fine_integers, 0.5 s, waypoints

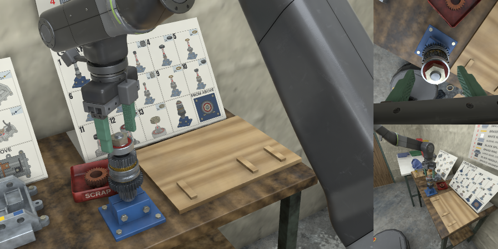R 678 86 201, 0 0 -100, 55 -83 0, 70. Camera 4 316 614, 76 -42 -50, -52 -85 -6
67772,8552,20096,30074,9078,-15,7025

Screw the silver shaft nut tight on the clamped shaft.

67727,8564,22472,30107,8944,-4,7017
